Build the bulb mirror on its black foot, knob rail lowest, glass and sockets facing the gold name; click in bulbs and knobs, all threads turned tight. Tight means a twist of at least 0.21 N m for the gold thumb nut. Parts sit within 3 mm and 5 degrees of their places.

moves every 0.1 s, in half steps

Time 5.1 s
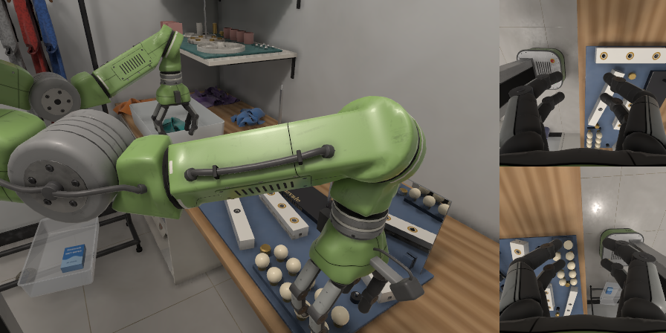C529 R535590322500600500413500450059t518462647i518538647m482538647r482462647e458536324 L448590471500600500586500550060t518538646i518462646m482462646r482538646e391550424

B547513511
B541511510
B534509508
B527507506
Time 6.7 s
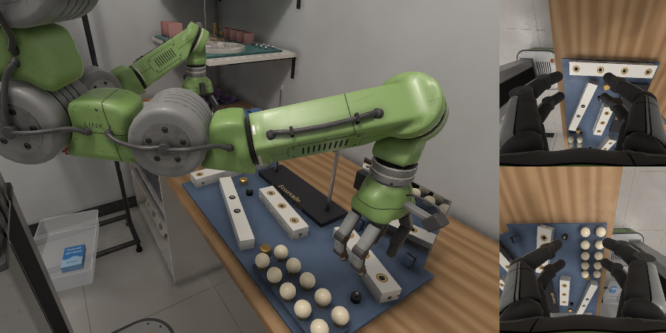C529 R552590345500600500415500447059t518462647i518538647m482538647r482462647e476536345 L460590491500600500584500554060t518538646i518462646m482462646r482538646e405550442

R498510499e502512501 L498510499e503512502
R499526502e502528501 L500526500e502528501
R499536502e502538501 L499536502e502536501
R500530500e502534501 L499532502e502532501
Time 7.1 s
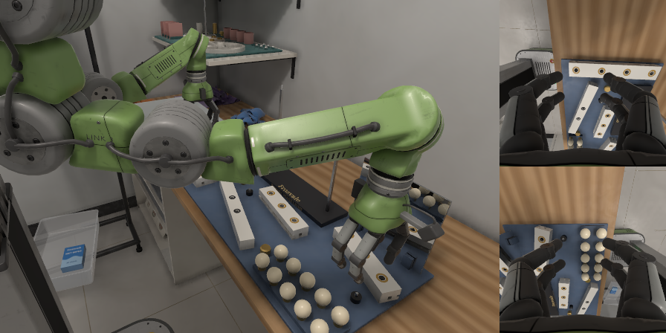C529 R553596346500600500415500447059t518462647i518538647m482538647r482462647e476541345 L461596491500600500584500554060t518538646i518462646m482462646r482538646e405555442

R498516499 L498518499e502520501
L497506498
hold
hold
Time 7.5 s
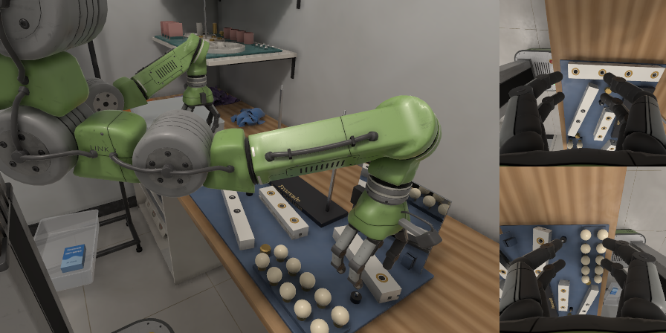C529 R553598345500600500415500447059t518462647i518538647m482538647r482462647e476544345 L460598491500600500584500554060t518538646i518462646m482462646r482538646e405558442

hold
hold
B504501499
B515502497
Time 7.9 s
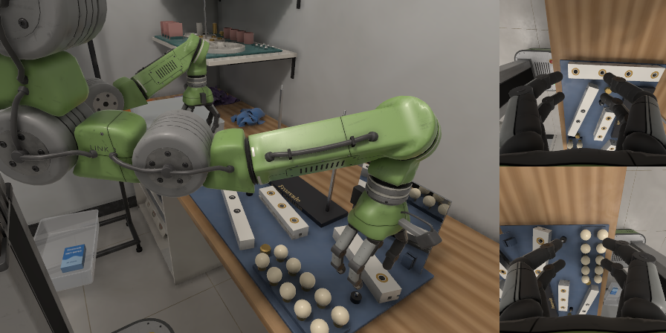C529 R553598346500600500415500447059t518462647i518538647m482538647r482462647e476544345 L461598491500600500585500553060t518538646i518462646m482462646r482538646e406558442

R499500502 B525502494
B529503494
B523502495
hold
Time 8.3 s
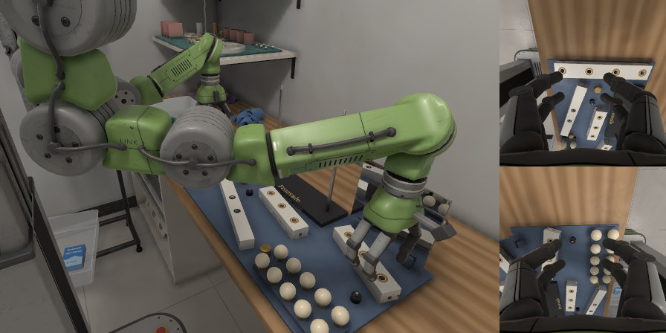C529 R562598350499600500414500448059t518462647i518538647m482538647r482462647e484544350 L472599498500600500585500552060t518538646i518462646m482462646r482538646e415558449

hold
hold
hold
hold
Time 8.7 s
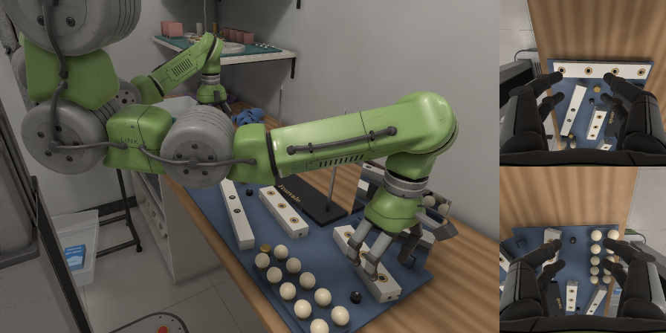C529 R560597349500600501414501448059t518462647i518538647m482538647r482462647e484544350 L470597496500600500585499552060t518538646i518462646m482462646r482538646e415558448

hold
hold
hold
hold
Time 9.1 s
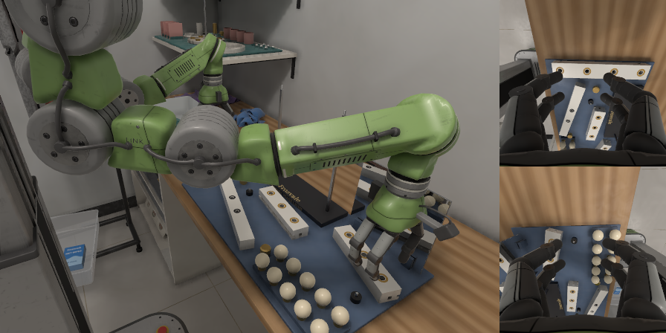C529 R562598350499600500414500448059t518462647i518538647m482538647r482462647e485544350 L472599497499600500585501552060t518538646i518462646m482462646r482538646e416558449

hold
R493496496 L503512474500504500500t500497500i500502500m500502500r500498500
L518532452500510500500t500490499i500514498m500514498r500486498
L530550430500516500500t500498500i500502500m500502500r500498500
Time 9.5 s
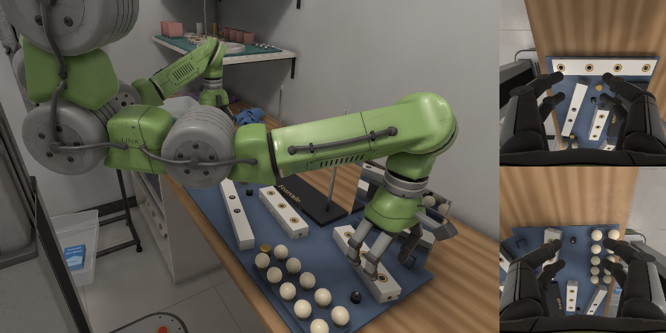C529 R561598350500600500414500448059t518462647i518538647m482538647r482462647e484544350 L473601492500600500587500549052t518534646i518466646m482466646r482534646e415560447

L538560411500518500500
L540566401499520497500i500495501m500495501r500505501
L539566398499522497500
L536566399499522497500
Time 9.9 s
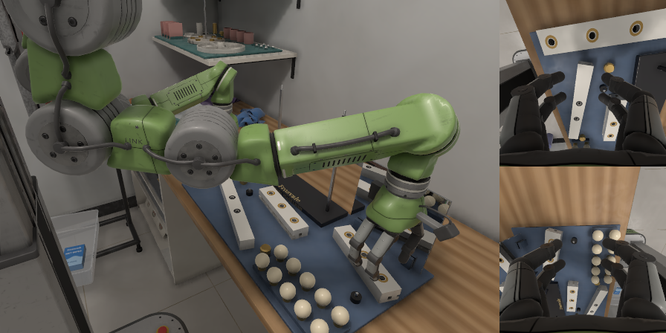C529 R561598350500600500414500448059t518462647i518538647m482538647r482462647e484544350 L482615472500600500594500535054t518535646i518465646m482465646r482535646e413567441

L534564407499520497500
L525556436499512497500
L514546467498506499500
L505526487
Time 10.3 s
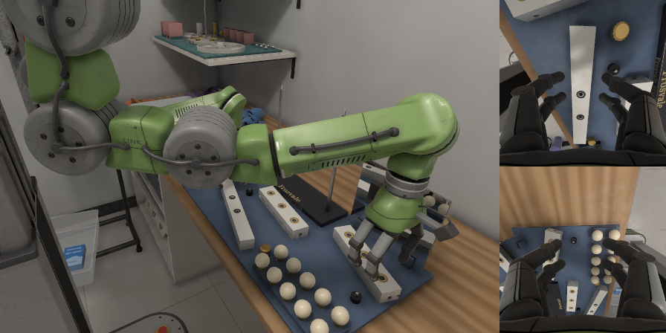C529 R561598350500600500414500448059t518462647i518538647m482538647r482462647e484544350 L488628457500600501597500526054t518535646i518465646m482465646r482535646e414571438

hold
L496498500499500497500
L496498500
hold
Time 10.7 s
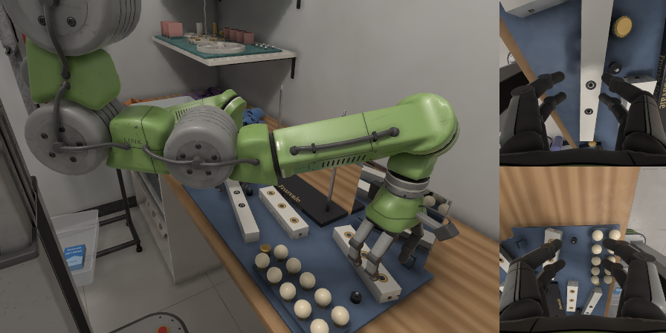C529 R561598350500600500414500448059t518462647i518538647m482538647r482462647e484544350 L488629457501600500597499525054t518535646i518465646m482465646r482535646e413572438

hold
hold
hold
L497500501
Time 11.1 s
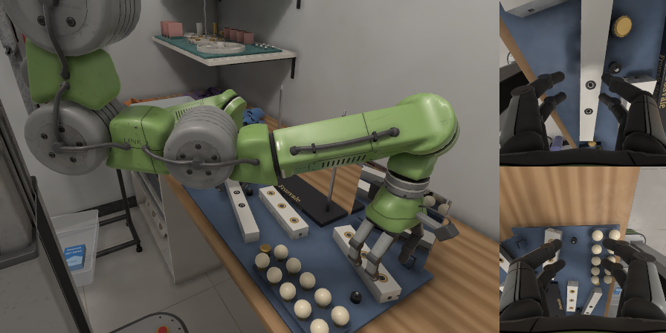C529 R561598350500600500414500448059t518462647i518538647m482538647r482462647e484544350 L488629457501600500597499525054t518535646i518465646m482465646r482535646e413572438

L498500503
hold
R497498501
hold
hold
